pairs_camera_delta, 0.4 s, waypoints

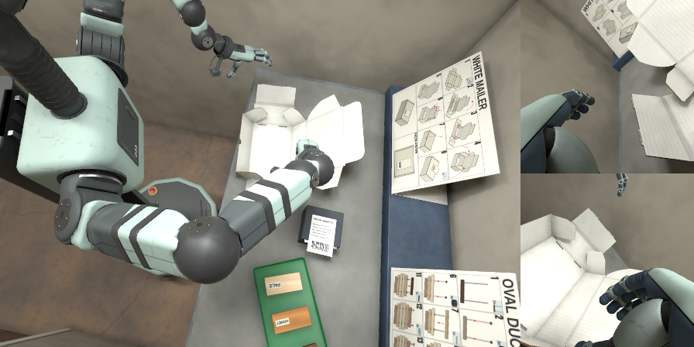R 108 -33 786, -6 38 92, 13 -92 38, 44, tips 13 11 105, 17 67 105, 3 68 105, -11 68 102. L -34 -340 945, 16 33 93, -96 27 7, 81, tips 13 31 89, 18 -110 90, 3 -110 91, -11 -111 88. Base. Camera 1744, 5 -38 -92

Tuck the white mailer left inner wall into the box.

R: position x=-3 y=+24 z=+57 grip=+1 thumb thumb_x=+0 thumb_y=+0 thumb_z=+0 index index_x=+1 index_y=+0 index_z=+0 middle middle_x=+0 middle_y=+0 middle_z=+0 ring ring_x=+0 ring_y=-1 ring_z=+0 | L: position x=-2 y=+20 z=+48 rotation rx=+0.0 ry=-0.1 rz=+0.0 thumb thumb_x=+0 thumb_y=+0 thumb_z=+0 index index_x=+0 index_y=+1 index_z=+1 middle middle_x=+0 middle_y=+0 middle_z=+0 ring ring_x=+0 ring_y=+0 ring_z=+0 | base forward=+0 left=+0 turn_left=+0.0
